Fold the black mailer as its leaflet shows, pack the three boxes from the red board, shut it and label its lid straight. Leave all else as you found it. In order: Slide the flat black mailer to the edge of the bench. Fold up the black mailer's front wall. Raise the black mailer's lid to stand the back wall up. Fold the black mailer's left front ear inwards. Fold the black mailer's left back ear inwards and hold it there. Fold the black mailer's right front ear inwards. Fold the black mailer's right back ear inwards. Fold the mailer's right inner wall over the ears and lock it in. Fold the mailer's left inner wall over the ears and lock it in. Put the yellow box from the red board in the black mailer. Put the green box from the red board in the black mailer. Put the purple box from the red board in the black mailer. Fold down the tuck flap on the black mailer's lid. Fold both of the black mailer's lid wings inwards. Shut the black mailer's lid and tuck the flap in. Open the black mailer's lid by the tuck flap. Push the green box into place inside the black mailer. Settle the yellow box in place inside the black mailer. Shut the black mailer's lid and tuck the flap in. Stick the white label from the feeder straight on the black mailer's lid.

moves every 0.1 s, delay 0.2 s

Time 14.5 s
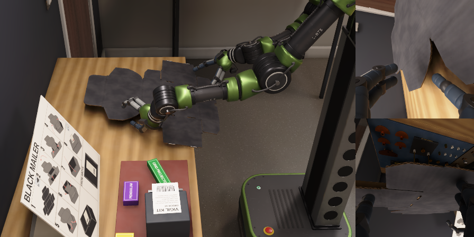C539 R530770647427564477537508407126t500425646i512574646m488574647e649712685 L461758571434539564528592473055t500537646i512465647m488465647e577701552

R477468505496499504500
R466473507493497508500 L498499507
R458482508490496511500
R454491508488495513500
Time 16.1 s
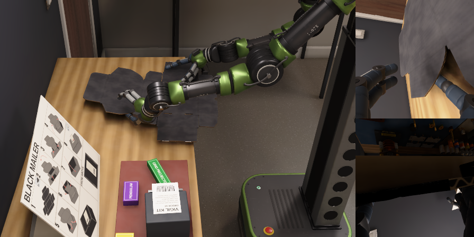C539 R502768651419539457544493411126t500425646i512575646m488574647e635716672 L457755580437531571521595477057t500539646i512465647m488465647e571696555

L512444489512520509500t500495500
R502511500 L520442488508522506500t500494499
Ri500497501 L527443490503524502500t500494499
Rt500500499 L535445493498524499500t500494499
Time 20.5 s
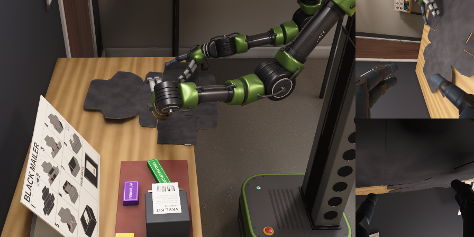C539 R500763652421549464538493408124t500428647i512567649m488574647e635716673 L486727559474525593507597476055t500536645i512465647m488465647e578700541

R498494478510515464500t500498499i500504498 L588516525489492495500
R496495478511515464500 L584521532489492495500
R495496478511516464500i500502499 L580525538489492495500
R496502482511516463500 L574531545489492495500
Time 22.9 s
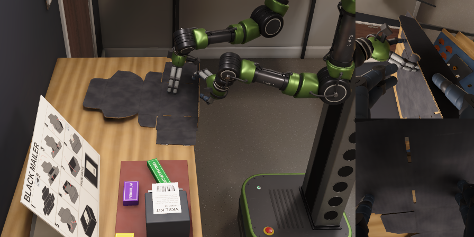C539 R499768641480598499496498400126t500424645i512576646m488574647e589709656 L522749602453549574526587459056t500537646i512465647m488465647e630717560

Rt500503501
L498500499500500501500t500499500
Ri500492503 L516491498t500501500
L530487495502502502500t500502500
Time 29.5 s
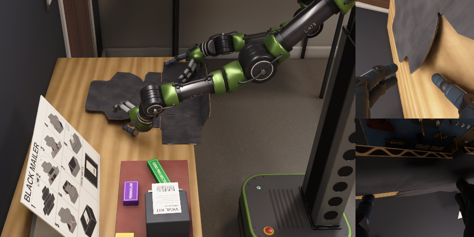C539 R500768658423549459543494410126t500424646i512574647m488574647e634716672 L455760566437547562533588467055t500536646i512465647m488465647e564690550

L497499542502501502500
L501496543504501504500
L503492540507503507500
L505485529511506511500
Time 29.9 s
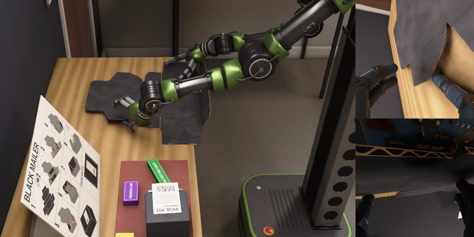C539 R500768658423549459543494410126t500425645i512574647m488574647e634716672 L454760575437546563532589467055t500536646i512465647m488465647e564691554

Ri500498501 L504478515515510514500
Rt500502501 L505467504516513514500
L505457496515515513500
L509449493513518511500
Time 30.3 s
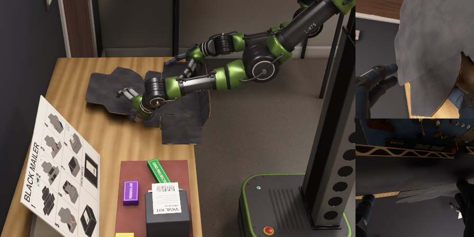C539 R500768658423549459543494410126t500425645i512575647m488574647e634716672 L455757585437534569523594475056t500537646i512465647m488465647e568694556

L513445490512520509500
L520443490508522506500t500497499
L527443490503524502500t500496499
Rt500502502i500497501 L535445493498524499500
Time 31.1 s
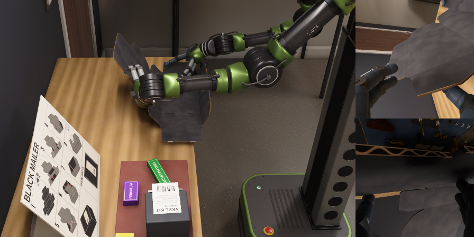C539 R500768658423549459543494410126t500424646i512574647m488574647e634716672 L469724581470516594504599485056t500537645i512465647m488465647e570695549

L566491507486506500500
Rt500503500i500497502 L568500508487503504500
L568507508488502507500
Rt500503500 L566514507488504510500
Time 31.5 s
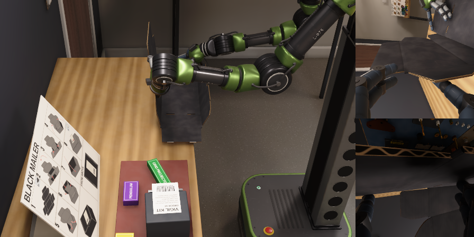C539 R500768658423549460543494410126t500424646i512574646m488574647e634716672 L485719582480529594504596471054t500536645i512465647m488465647e579702551

L563519507489506510500t500499500
L557525507491506508500
L551529507492506504500t500501500
Rt500504502 L543530507494504502500
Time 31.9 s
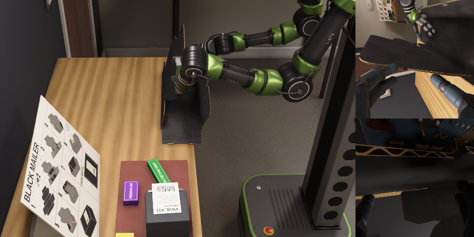C539 R500768658423549459543494410126t500424645i512574646m488574647e633716671 L505722583479539590494591459052t500534645i512465646m488465647e598711555

Ri500497502 L535529506495503500500t500502500
L525524506496502499500t500502500i500496501
L515517504t500502500
Rt500504502 L506508502i500499500
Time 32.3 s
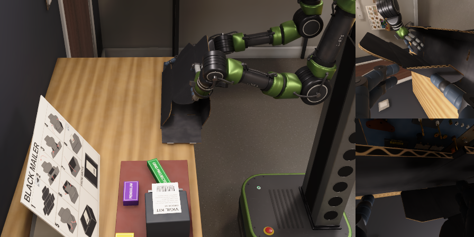C539 R500768658423549459544494410126t500424645i512574647m488574647e633716671 L520731583482544588488588453052t500535645i512467646m488465647e613715557

Rt500504502 L498500500500500500500
Ri500496501 L486488499502499500500
L473477497504498500500
L457468496507497498500t500501501
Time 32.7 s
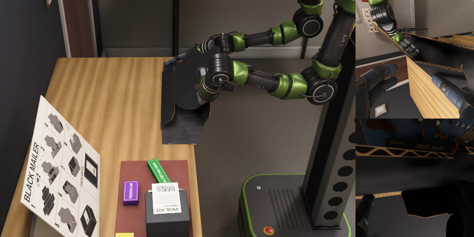C539 R500768658423549459543494410126t500425645i512574647m488574647e633716672 L523734584483546587488587451055t500537645i512464647m488465647e617716558

L443465495509495496500
L433467494511494492500
L427473493512494490500
L424481493514496490500
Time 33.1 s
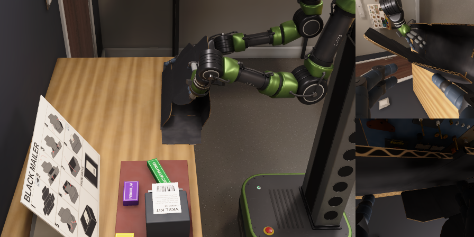C539 R500768658423549460543494410126t500425645i512575646m488574647e633716672 L513726584481542589490589456056t500537646i512464647m488465647e606714556

Rt500505502i500495502 L423490490514497491500
L427501479515497495500t500499499
L436509468514495499500
L456510469
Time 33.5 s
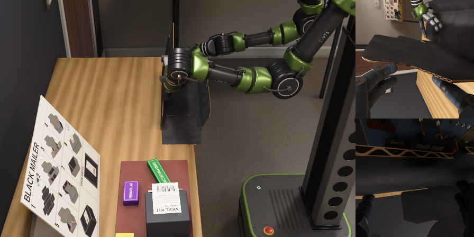C539 R500768658423549460543494410126t500425645i512575646m488574647e633716672 L491720582481532593502595468056t500537646i512464647m488465647e584705552

L475507479
L490504490
Ri500494502
L499501499500499500500
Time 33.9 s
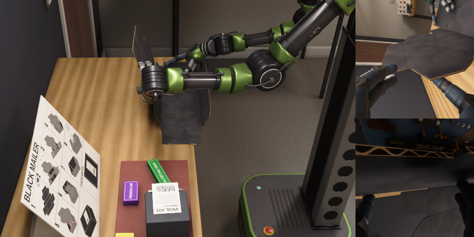C539 R500768658423549460543494410126t500425645i512575646m488574647e634716672 L474721575478520595505598480055t500536645i512464647m488465647e569694546

hold
hold
R502501501 L509506482499499500500
R501492500502501496500 L520512465498498499500
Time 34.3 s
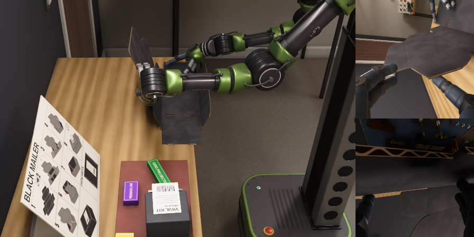C539 R500768658423549460543494410126t500425645i512575646m488574647e634716672 L474722574477520595505598480055t500536645i512464647m488465647e569694545

R500479497505506487500 L539516458496496498500
R499468490508511477500i500494503 L555516464494493497500
R500468479510515469500t500499500i500499501 L569514477492491497500
R502478470512516463500t500497499i500503499 L577513488491490496500
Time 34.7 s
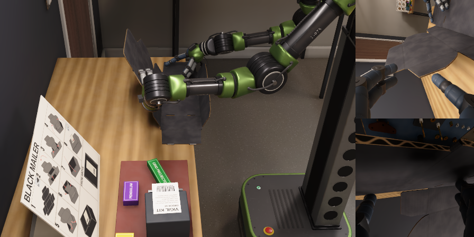C539 R500766658425555463540494408126t500429647i512570648m488574647e632717672 L479725565475523594506597478055t500536645i512464647m488465647e577699543

R502487464512517461500t500496498i500504498 L579514496491490496500
R500493462513518460500 L578517501491490496500
R499503466513518460500i500502499 L576522506491490496500
R499511473513518461500 L574528510491490496500
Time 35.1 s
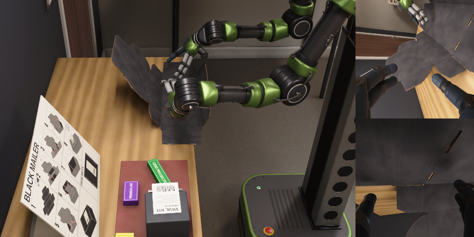C539 R499760652441578480524493403126t500426646i512572648m488574647e620717669 L498729559467531589512595471055t500536645i512464647m488465647e593709546

R501517483509513471500 L570533516491490496500
R502519491506508482500 L566538521491491496500
R503523497 L559542528493493497500
R502524500 L549544535
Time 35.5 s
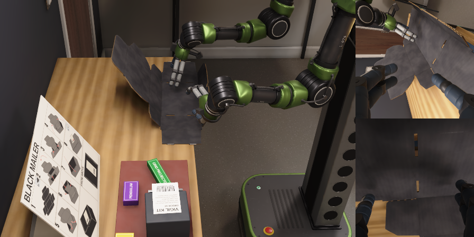C539 R499763643474596497504498400126t500425645i512573647m488574647e595711659 L520737560459541581519591464055t500536645i512464647m488465647e617716555

R501519501 L527541544
L505535549
R501511500 L493524539
hold
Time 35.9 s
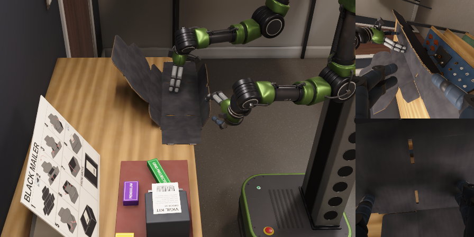C539 R500768643481598499501499400126t500425645i512576646m488574647e590709657 L536750569455547576523588459055t500536645i512464647m488465647e637716563

Rt500501501i500497502
hold
Ri500497502
Rt500502501 L500500501
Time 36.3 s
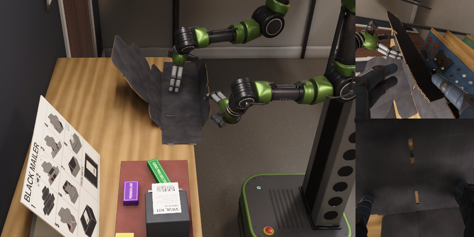C539 R499769643481598498501498400126t500424645i512575646m488574647e590709657 L534756579455547576523588459055t500536645i512464647m488465647e639716563

R501511500i500497501 L497499500
Ri500496501 L485495499500503500500
L472491499500506500500
Rt500503501i500496502 L460489505500512500500
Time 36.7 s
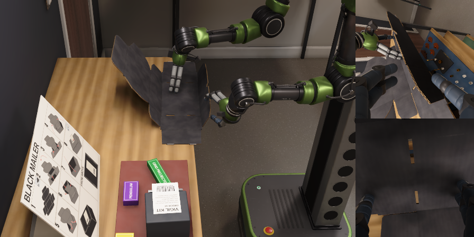C539 R499768643481598498501498400126t500424645i512575646m488574647e590709657 L534756579455547576523588459055t500536645i512464647m488465647e639716563

L456490513500516499500
Ri500495502 L459495523500519500500
Ri500495502 L466500533500522500500
Rt500504502 L478506540500525500500t500500501
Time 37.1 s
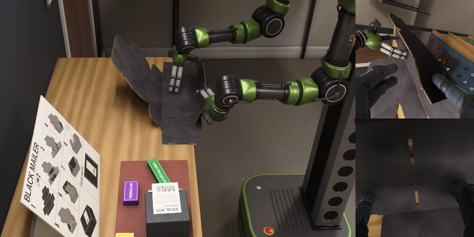C539 R499768643481598498501498400126t500424645i512575646m488574647e590709657 L524753581465547581519588457056t500537645i512464647m488465647e627717560

L490509544500528500500t500500501
Ri500495503 L505512543500529500500
L515512539500527500500
Ri500494503 L516510527500520499500
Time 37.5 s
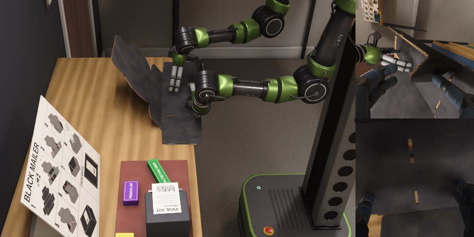C539 R499768643481598498501498400126t500424645i512575646m488574647e590709657 L518755593487547587507588453056t500537646i512464647m488465647e612715559

Rt500504502 L510505514501510499500
Rt500505502 L496498494501496500500
Ri500493502 L484492477500483500500
L485488461500473500500
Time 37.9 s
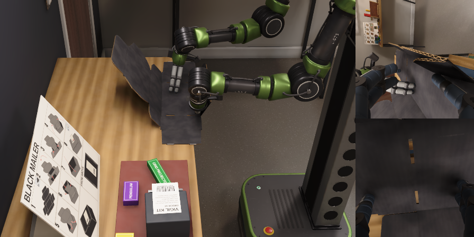C539 R499768643481598498501498400126t500424645i512575647m488574647e590709657 L523757600504547588498588453055t500537646i512464647m488465647e607714560

L490487452500470502500
Ri500492503 L488490444499482510500
L479495441497498520500
L466499441495512527500
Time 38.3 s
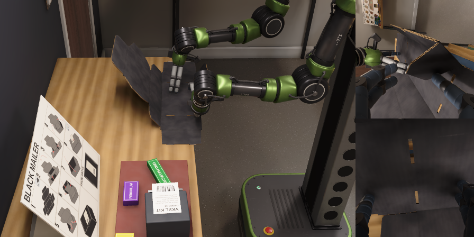C539 R499768643481598498501498400126t500424645i512575646m488574647e590709657 L518754590482547587509588454055t500537646i512464647m488465647e611715559

Ri500491503 L456504445493519531500
L447508452492522533500
Rt500506502 L442512460492523534500
Ri500491504 L437517469492523534500
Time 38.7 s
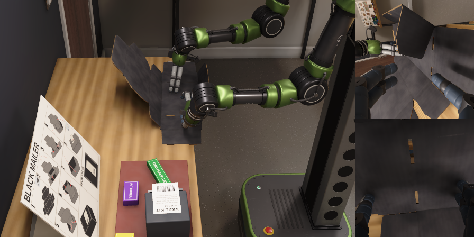C539 R499768643481598498501498400126t500424645i512575646m488574647e590709657 L508754573478544587480586452055t500537646i512464647m488465647e608714555

L436521479492522532500
Ri500490504 L447517496493516524500
L463511515
L481505535
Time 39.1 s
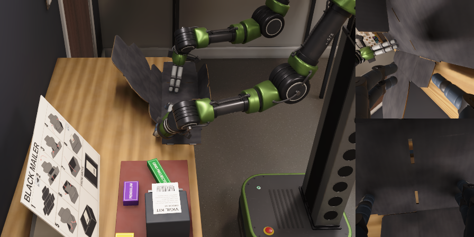C539 R499768643481598498501498400126t500424645i512575646m488574647e590709657 L489758565485542589442569457055t500537646i512464647m488465647e591708549

Rt500507503i500489504 L496501547499500502500
L510495539500497498500
L520490524501495493500
L523486510503490485500
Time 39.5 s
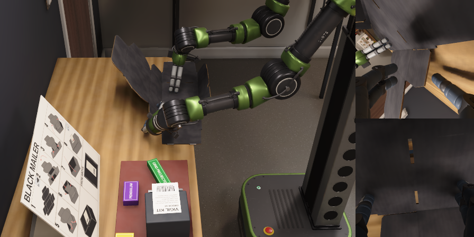C539 R499768643481598498501498400126t500424645i512575646m488574647e590709657 L483760574486544589434563459055t500537646i512464647m488465647e584704549

L521484506505486478500
L517484507507483474500
Ri500488505 L515485510507482471500t500499499
Rt500508503 L512487513508481470500
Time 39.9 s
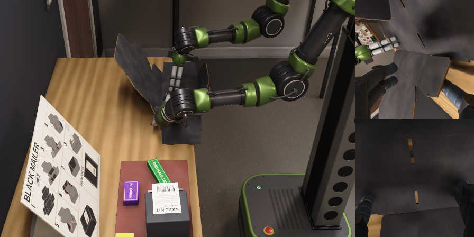C539 R499768643481598498501498400126t500424645i512575646m488574647e590709657 L490756578483544588448572454056t500538646i512464647m488465647e591709553

L510489517508481471500
L509493523507482473500
Ri500487504 L508498529506484478500t500497500
L505503536504487485500
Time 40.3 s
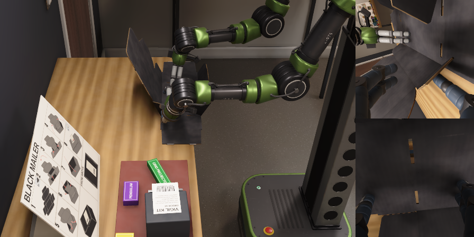C539 R499768643481598498501498400126t500425645i512575647m488574647e590709657 L493752582479543588482586453057t500538645i512464647m488465647e593710554

L500509541503490491500t500497500
Ri500486504 L491514541502492496500
L483516537501494499500
L483513525
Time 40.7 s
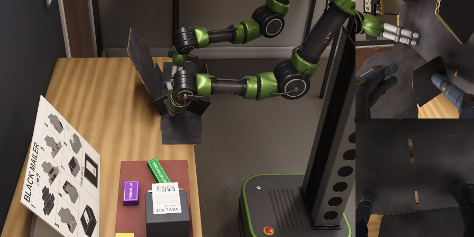C539 R499768643481598498501498400126t500424645i512575646m488574647e590709657 L495753592474544586503589455054t500536645i512464647m488465647e595710558

Rt500508504 L490507513500498500500
Rt500509504 L504497495500501500500t500501500
L516488478500503500500
Ri500485505 L516484463500506500500t500502500
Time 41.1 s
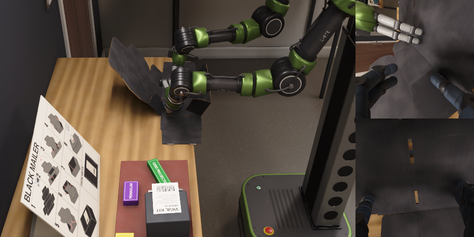C539 R499768643481598498501498400126t500424645i512575646m488574647e590709657 L491757600471544585506590456053t500535645i512464647m488465647e592709560

Rt500509503 L510485456500507500500
L503489464
hold
Ri500484505
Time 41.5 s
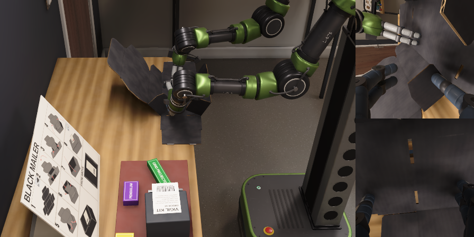C539 R499768643481598498501498400126t500425646i512575646m488574647e590709657 L495752590475544586503590456055t500536645i512464647m488465647e594710558

L500499497500501500500
Ri500484506
hold
Rt500509503
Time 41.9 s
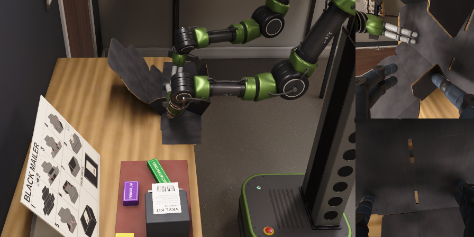C539 R499768643481598498501498400126t500425645i512575646m488574647e590709657 L495751586477544587502590456055t500536645i512464647m488465647e593709556

Ri500483505 L500500499501499498500t500496500i500504500m500504500
L503496493507495490500t500488500i500512500m500512500
L507492486514490480500i500512500m500512500
L508491485521484470500t500488500i500512500m500512500
Ri500482506 L506492488525481463500t500497499i500503499m500503499
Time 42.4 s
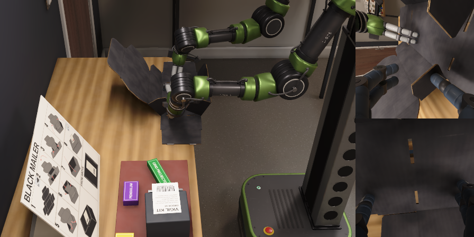C539 R499768643481598498501498400126t500425645i512575646m488574647e590709657 L495751585477543587505590457047t500532645i512468647m488469647e592709556

Rt500510504 L500494496527479459500t500486496i500511497m500511497
L494495504528479457500t500498500i500502500m500502500
L490497510528479457500t500490497i500509498m500509498
L488498513529479457500t500502502i500500501m500499501
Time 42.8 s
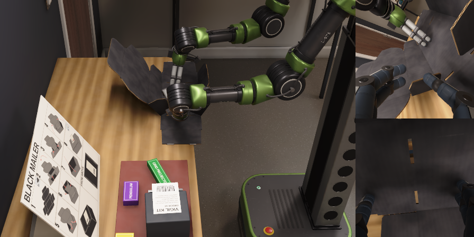C539 R499768643481598498501498400126t500424645i512575646m488574647e590709657 L497748581474532591542589481024t500520644i512479646m488480646e588707552

Ri500482505 L487498513529478457500t500495499i500504499m500504499
Rt500510504 L486498513529478457500t500486494i500511496m500511496
Ri500481505 L484498513528478457500t500504501i500498501m500498501
L483499512528479457500
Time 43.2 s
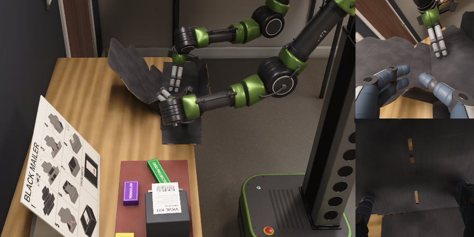C539 R499768643481598498501498400126t500425645i512575646m488574647e590709657 L493747585465519592577561517015t500516644i512484645m488484645e580702549

L480501512529478458500
Rt500511504 L479503512528479460500t500504502
L486508509521484470500
Ri500481506 L497510506
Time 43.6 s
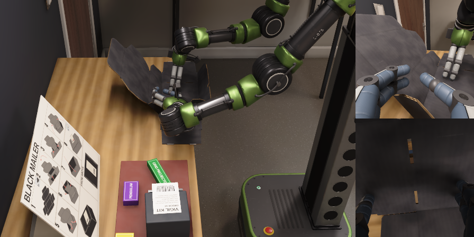C539 R499768642481598498501498400126t500424645i512574646m488574647e590709657 L488746589452514587587513547018t500518644i512483646m488483646e576699549

L508510503
L516505502
Rt500511504 L519501501
Ri500480506 L522501502500500499500
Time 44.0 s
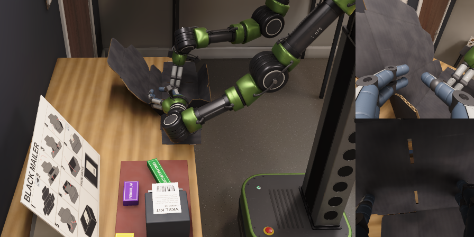C539 R499768643481598498501498400126t500424645i512575646m488574647e590709657 L486749591444513582580482558020t500519646i512482646m488482646e574698549

L524502502m500501500
R501508500t500510502i500485503m500496500 L524504502
R501496500t500514501i500484501m500488500 L524506502
R503479499501501503500t500513501i500486501 L523508502
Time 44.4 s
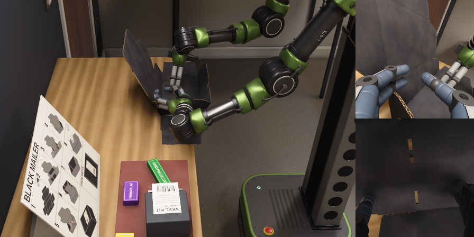C539 R499768643481598498501498400126t500425645i512575646m488574647e590709657 L491748591443513581579482558020t500519646i512482646m488481646e583704551

R512457490497503514500t500513500i500485501m500490499 L517507502
R526439479492506526500t500495499i500487500m500489499 L512506502m500497501
R547437468487509535500i500488500m500489500 Lm500495502
R564444463485510538500t500492500i500488500m500488500 L505504502m500494502
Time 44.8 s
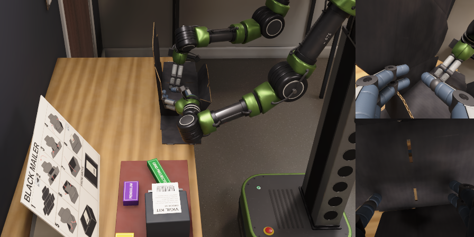C539 R500764642478598499500499400106t500438646i512561647m488561647e592710658 L497749591443513581579482558018t500519646i512482646m488486645e591709552

R577457464487508533500i500488500m500487500 Li500499501m500494502
R583470468489506525500i500488500m500488500 Lm500494502
R585489472490505512500t500501500i500499500m500499500 Lm500494502
R583509475488504501500t500517503i500492500m500492500 Lm500494501
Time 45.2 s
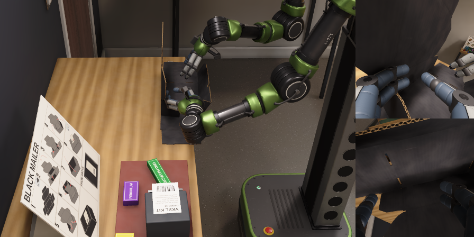C539 R514747631445583492493486401100t500429645i512547646m488546646e614716664 L499749591443513581579482558019t500519646i512482646m488485646e593709552

R572533476485504491500t500503500i500496500m500496500 Lm500494501
R557553476483504486500t500507499i500495500m500495500 Lm500493501
R531568476484504484500t500507498i500497500m500498500
R508571477486503486500t500509499m500498500
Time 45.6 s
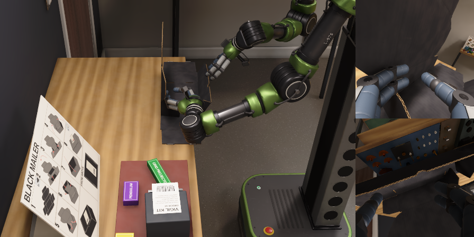C539 R538746621437577486490475404083t500438647i512539647m488538647e628717675 L499749591443513581579481558019t500519646i512482647m488484647e593709552

R492549482490502490500t500511500
R485519488t500512500 Lm500493502
R481494492t500512500
R478482494t500511500 Lm500492502
